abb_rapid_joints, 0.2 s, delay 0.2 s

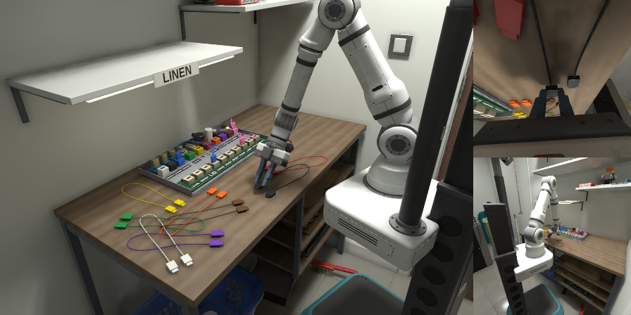R joints -24 26 137 -99 -34 25, 363 271 37, -9 57 -82, -98 -21 -4, 21. Torso joints 471. Base. Camera -374 918 651, 71 -53 -47, -61 -79 -4
MoveAbsJ [-24.0,26.2,137.2,-98.8,-34.3,24.9], vmax, fine, tool0;
g_MoveTo 20.6;
Set_torso [471.2];
Set_base [0.0,0.0,0.0];

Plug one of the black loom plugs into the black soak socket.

MoveAbsJ [-32.4,19.0,131.7,-101.4,-26.3,15.4], vmax, fine, tool0;
g_MoveTo 0.0;
Set_base [0.1,0.0,0.0];
